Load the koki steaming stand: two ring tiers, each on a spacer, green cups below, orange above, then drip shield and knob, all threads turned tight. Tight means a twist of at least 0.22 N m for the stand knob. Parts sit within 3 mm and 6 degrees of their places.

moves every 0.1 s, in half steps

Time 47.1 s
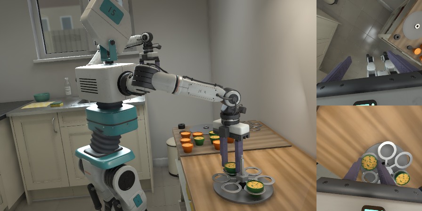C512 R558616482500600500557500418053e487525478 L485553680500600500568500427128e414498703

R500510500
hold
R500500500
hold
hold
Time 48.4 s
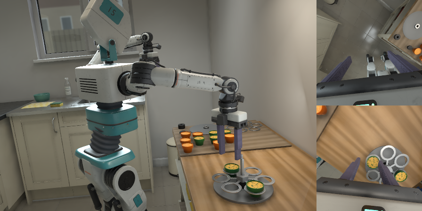C512 R559606488500600500557500418064e486522478 L485553680500600500568500427128e414498703

R503490595
R503504601
R503510601e537512507
R501510601
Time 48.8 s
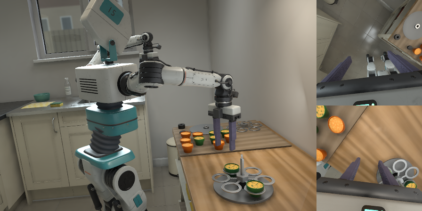C512 R559606512500600499557499418064e492522480 L485553681500600500568500427128e414498703

R504510599
R503510601
R503512601
R503510601
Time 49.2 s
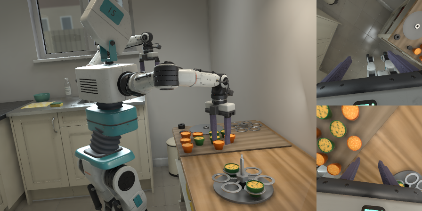C512 R560608534500600499557500418064e505526483 L485553680500600500568500427128e414498703

R504510599
R503510601
R502512599
R502512597
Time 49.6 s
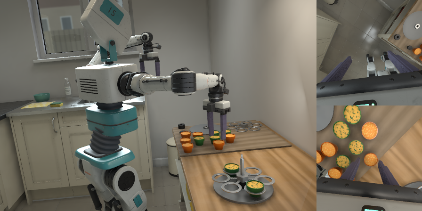C512 R561611556500600499557500418064e520533491 L485553680500600500568500427128e414498703

R504512591
R502512572
R501512549
R500506525
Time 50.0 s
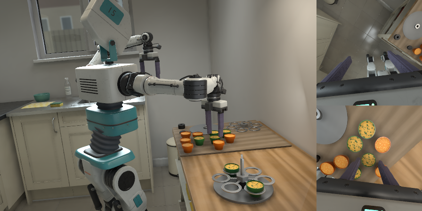C512 R562613570500600500557500418064e531541501 L485553680500600500568500427128e414498703

R501502506
hold
hold
hold
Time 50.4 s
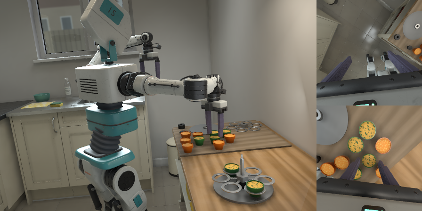C512 R562613570500600500557500418064e532542501 L485553680500600500568500427128e414498703

R500512500
R498524500
R498526500
R498522500
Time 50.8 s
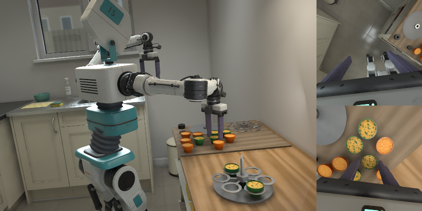C512 R561618570500600500557500418064e532542501 L485553680500600500568500427128e414498703

hold
hold
R502500500
R502500500500500500486
R500500500
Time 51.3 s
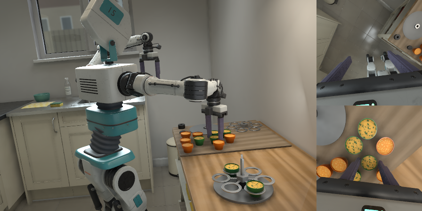C512 R562619570500600500557500418064e532542501 L485553680500600500568500427128e414498703

hold
hold
hold
hold
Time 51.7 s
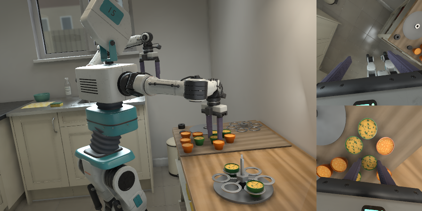C512 R561619570500600500557500418053e532542501 L485553680500600500568500427128e414498703

R500488500
R500466500
R498442489
R497428470
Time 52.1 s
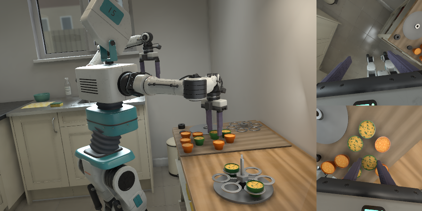C512 R561610568500600500557500418053e531541500 L485553681500600500568500427128e414498703

R496434446
R492454418
R490470401e425462442
R491478397
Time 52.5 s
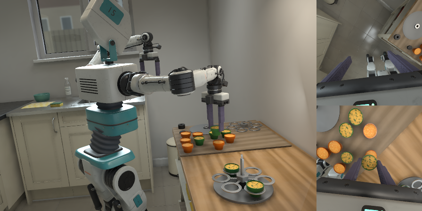C512 R560601553500600500557500418053e519533490 L485553680500600500568500427128e414498703

R491480397
R491478397
R491478397
R491478397
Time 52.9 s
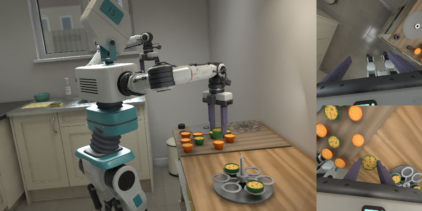C512 R558596530500600500557500418053e501526481 L485553680500600500568500427128e414498703

R493478398e433490480
R491478397
R491478397
R491478397
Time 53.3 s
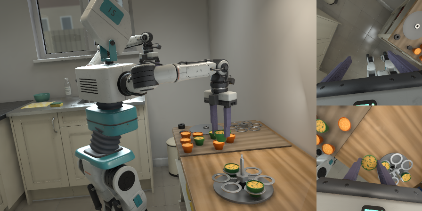C512 R555591505500600500557500418053e487524478 L485553680500600500568500427128e414498703

R493478398
R493478398
R491478397
R491478397
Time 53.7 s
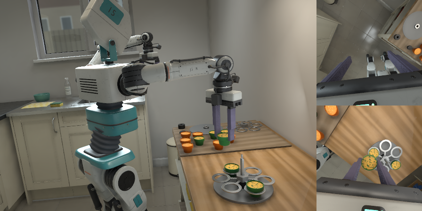C512 R553586483500600501557501418053e479523477 L485553680500600500568500427128e414498703

R491482397
R491490395
R493514406
R495550425
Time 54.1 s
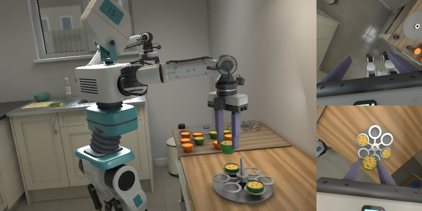C512 R551587462500600501557501418053e478523477 L485553680500600500568500427128e414498703

R497578442
R498590456
R499582469
R498562481
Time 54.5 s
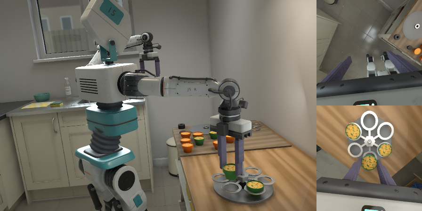C512 R550605453499600500557501418053e479530476 L485553680500600500568500427128e414498703

R498538489
hold
R500502500
hold
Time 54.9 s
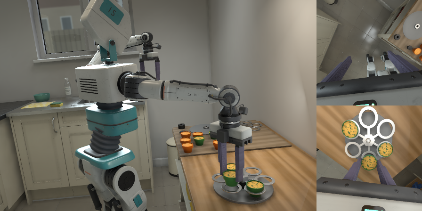C512 R550608452500600500557500418053e480532476 L485553680500600500568500427128e414498703

hold
R502506500
R503516503
R501528502
R500536500
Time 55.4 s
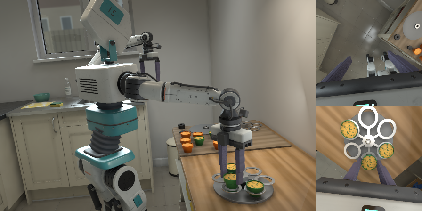C512 R551611452500600500557500418053e480533476 L485553680500600500568500427128e414498703

R500532500e502520499
R500522500500500500511
hold
R500502500
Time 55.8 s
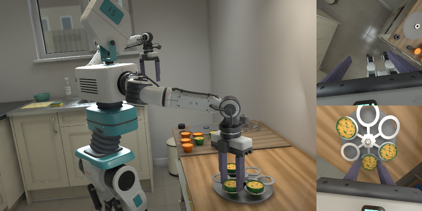C512 R550617452500600500557500418057e480536476 L485553680500600500568500427128e414498703

hold
R500496500
R500476502
R499452506
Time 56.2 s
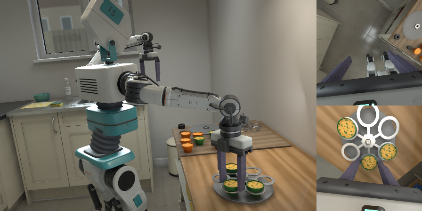C512 R551615452500600500557500418064e480535476 L485553680500600500568500427128e414498703

R497430524
R496418542500498500500
R496416561
R494422570
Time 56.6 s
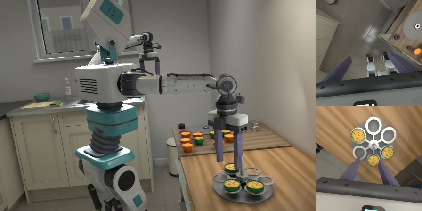C512 R550598461500600499558499419064e476528476 L485553680500600500568500427128e414498703

R493442583
R493464591502498500500
R492490599
R490512604
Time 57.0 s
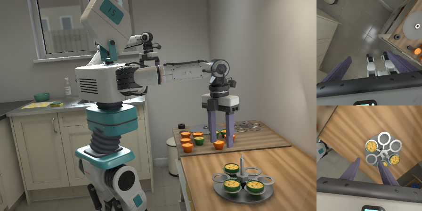C512 R548590480500600499559499419064e473524477 L485553680500600500568500427128e414498703

R492522607
R492524605502498500500
R492524605e527506500
R492524607e535510500
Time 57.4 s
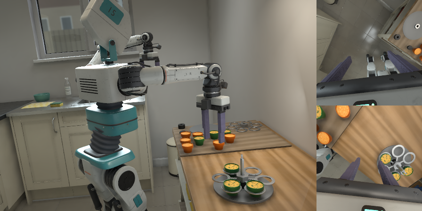C512 R547594503500600499559499420064e477524477 L485553680500600500568500427128e414498703

R492522607e543508502
R492522605502498500500e551506503
R492522605e564508509
R492522605502498500500
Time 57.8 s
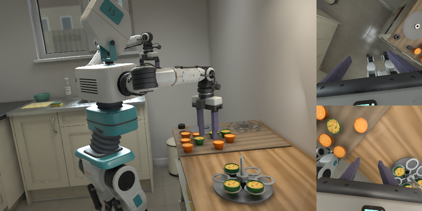C512 R545599526500600499560499420064e488526478 L485553680500600500568500427128e414498703

R492522605
R490522604
R490522604502498500500
R492524605
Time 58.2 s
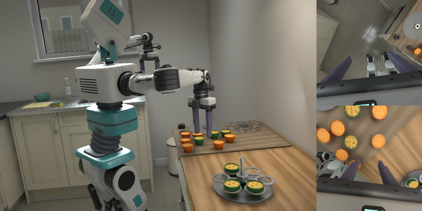C512 R543604549500600499561499421064e508529484 L485553680500600500568500427128e414498703

R493526601
R493528593
R494532569
R497534540
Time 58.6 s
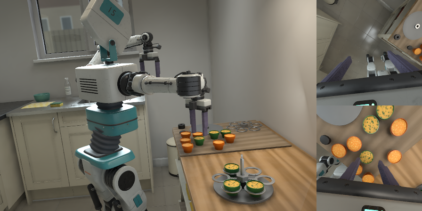C512 R542610568500600499561500421064e526537496 L485553681500600500568500427128e414498703

R498522516
hold
R500500500
R500500500500498500500
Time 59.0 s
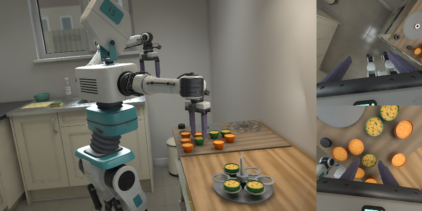C512 R542613571500600500561500421064e528539497 L485553680500600500568500427128e414498703

hold
hold
R500512500
R500524500
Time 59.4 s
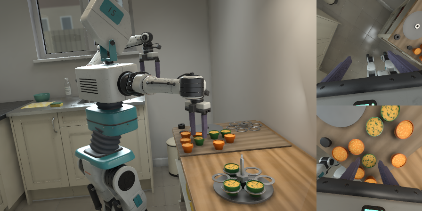C512 R542614571500600500562500421064e528539497 L485553680500600500568500427128e414498703

R500524500
R500518500
R500510500
R500504500
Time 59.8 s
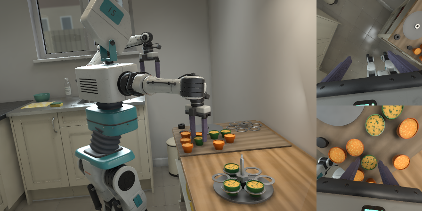C512 R542618571500600500562500421064e528539498 L485553680500600500568500427128e414498703

hold
R500500500500500500486
hold
hold
hold
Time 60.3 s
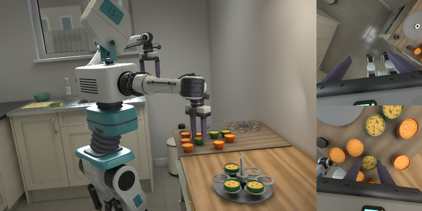C512 R542618571500600500562500421053e528539498 L485553680500600500568500427128e414498703

hold
hold
R500496500
R503476495
R506454483
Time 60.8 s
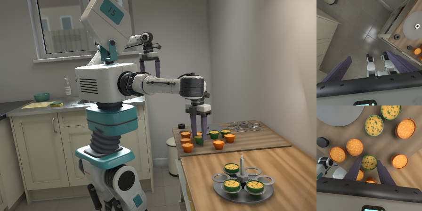C512 R542615570500600500562500422053e528539497 L485553680500600500568500427128e414498703

R516446457
R527450428e440472449
R536466408
R538480400
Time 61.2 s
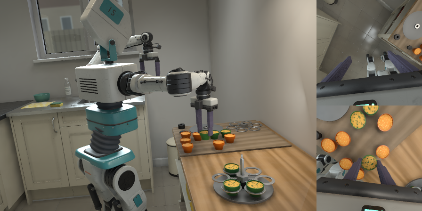C512 R548606553500600500562500421053e516533488 L485553680500600500568500427128e414498703

R538490396
R538494398
R538496396
R538496396
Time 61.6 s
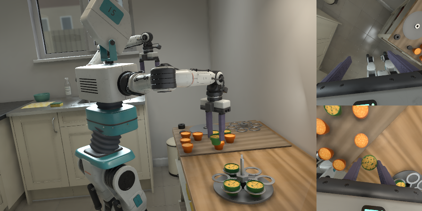C512 R556605531499600500562501421053e502527482 L485553680500600500568500427128e414498703

R538498396e464496488
R540498398e472502489
R540496398
R538496396
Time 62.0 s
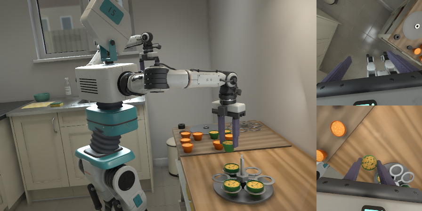C512 R565604508499600501562501421053e496527480 L485553680500600500568500427128e414498703

R538498396
R540498398
R539500400
R536506406
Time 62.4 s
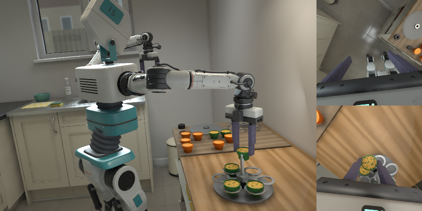C512 R573604486499600501562501421053e498527480 L485553680500600500568500427128e414498703

R526518430
R518528459499500498500
R510520482
hold
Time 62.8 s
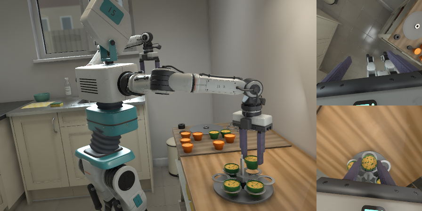C512 R576608478500600500562500421053e502529481 L485553680500600500568500427128e414498703

hold
hold
R498508501
R498518501
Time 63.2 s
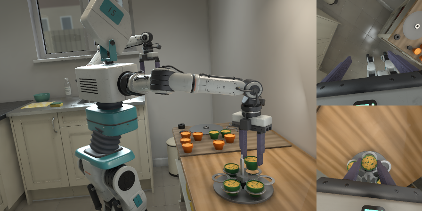C512 R576609478500600500562500421053e502529481 L485553680500600500568500427128e414498703

R500528502
R501534502
R500530500
R500522500500500500511
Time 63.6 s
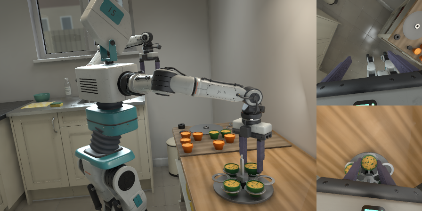C512 R576615478500600500562500421053e503530481 L485553680500600500568500427128e414498703

hold
R500502500
hold
hold
R500500500
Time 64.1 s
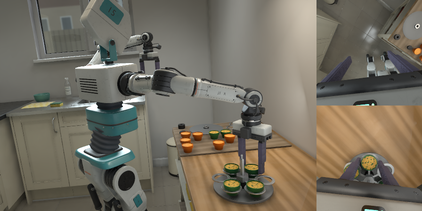C512 R576617478500600500562500421064e503530482 L485553680500600500568500427128e414498703

R500496500
R500476502e497504497
R500456510
R500454543
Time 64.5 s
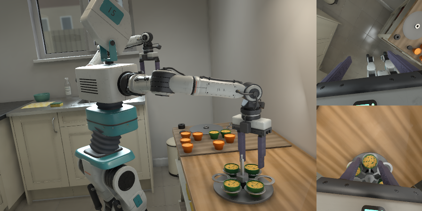C512 R576610480500600500562500421064e502531481 L485553680500600500568500427128e414498703

R500464578
R503480601
R503496610
R503502612
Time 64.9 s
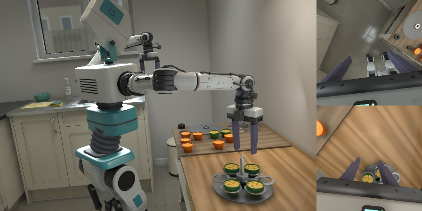C512 R576607499500600499562499421064e504529482 L485553680500600500568500427128e414498703

R503502612
R503502610
R503502612
R503502612
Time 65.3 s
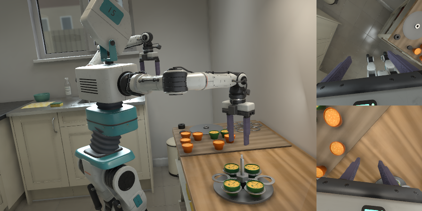C512 R577607526500600499562499421064e512531486 L485553680500600500568500427128e414498703

R503502612
R501502609
R503504610
R503504610
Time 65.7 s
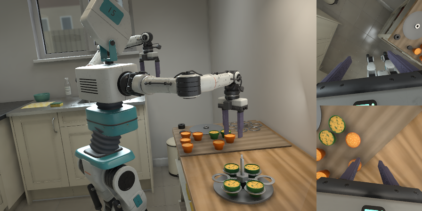C512 R578608550500600500562500421064e525537494 L485553680500600500568500427128e414498703

R503502612
R503502610
R503502610
R502504607e550524577
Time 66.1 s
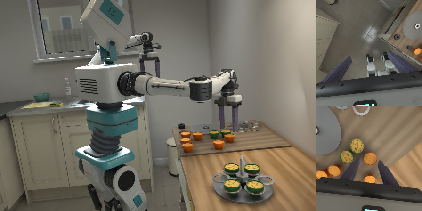C512 R579609574500600500562500421064e538544509 L485553680500600500568500427128e414498703

R503510601e542518575
R503520575e528512556
R502528546
R499518520
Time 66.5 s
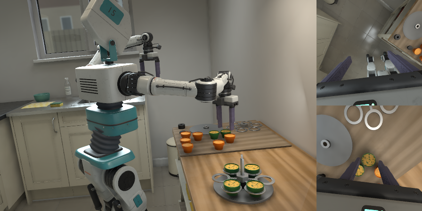C512 R580613588500600500562500421064e545548522 L485553681500600500568500427128e414498703

R499506506
hold
hold
R500514498
R500526498
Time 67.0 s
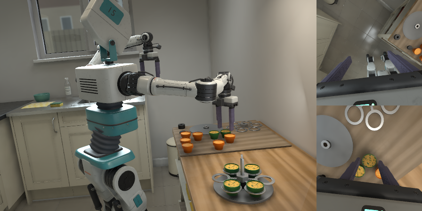C512 R580614589500600500562500421064e545548522 L485553680500600500568500427128e414498703

R499528498
R500520500
R500512500
hold
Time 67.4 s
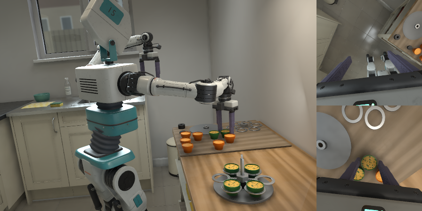C512 R580619588500600500562500421064e544549522 L485553680500600500568500427128e414498703

hold
R500500500500500500486
hold
hold
hold
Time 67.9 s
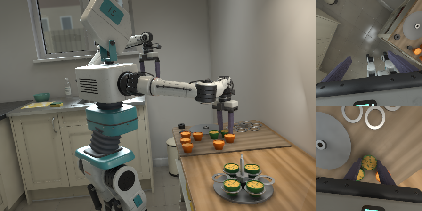C512 R579619588500600500562500421053e544549522 L485553680500600500568500427128e414498703

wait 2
R500496500
R500476500
R499452498
R499432485
